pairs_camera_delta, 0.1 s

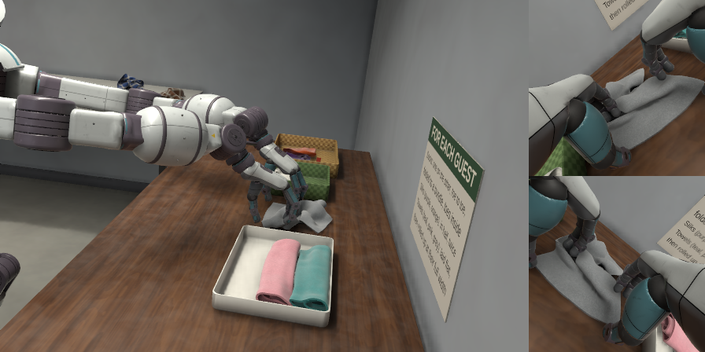R 21 113 1390, 2 95 31, 100 -2 0, 62, tips 21 17 153, 30 99 154, 6 99 154. L 52 68 1533, -4 95 32, -94 -14 31, 61, tips 21 -17 153, 30 -99 154, 6 -99 154. Base. Camera 1402, 9 -94 -33

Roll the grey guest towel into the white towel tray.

R: position x=+0 y=+8 z=+2 rotation rx=+0.0 ry=+0.1 rz=+0.0 grip=+1 thumb thumb_x=+0 thumb_y=+0 thumb_z=+0 index index_x=+0 index_y=+0 index_z=+0 middle middle_x=+0 middle_y=+0 middle_z=+0 | L: position x=-1 y=+8 z=+3 grip=+1 thumb thumb_x=+0 thumb_y=+0 thumb_z=+0 index index_x=+0 index_y=+0 index_z=+0 middle middle_x=+0 middle_y=+0 middle_z=+0 | base forward=+0 left=+0 turn_left=+0.0
